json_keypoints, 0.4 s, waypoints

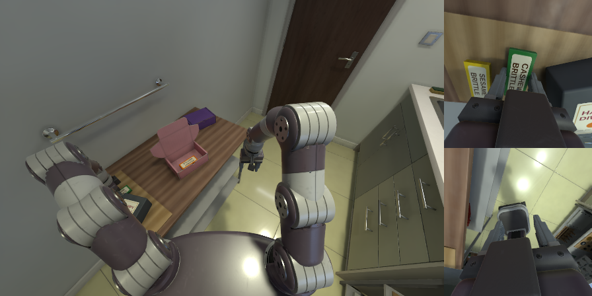R 441 -128 140, 1 0 -100, -1 -100 0, 64. L 353 522 30, 0 -1 -100, -61 -79 1, 47. Base. Head 0 48. Camera 22 3 756, 67 0 -75, 0 -100 0
{"right": {"points": [439.8, -128.0, 260.3, 440.9, -85.8, 140.4, 440.5, -169.8, 140.2]}, "left": {"points": [352.9, 523.5, 149.7, 332.2, 495.9, 30.0, 373.1, 549.0, 29.4]}, "base": [0.0, 0.0, 0.000], "head": [0.001, 0.839]}

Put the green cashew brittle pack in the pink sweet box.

{"right": {"points": [439.2, -129.3, 260.4, 440.4, -86.9, 140.6, 440.0, -170.9, 140.3]}, "left": {"points": [362.6, 493.0, 239.7, 342.8, 466.6, 119.8, 382.5, 518.3, 119.6]}, "base": [0.0, 0.1, 0.000]}
